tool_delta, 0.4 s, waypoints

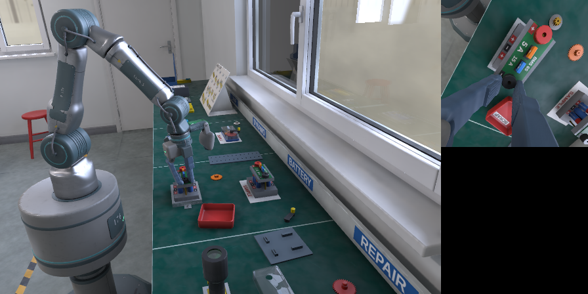R -134 532 992, 8 100 4, 87 -9 48, 25. Base. Camera 629, -2 39 92, 100 5 0

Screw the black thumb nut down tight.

R494486499500491612494 B500500500
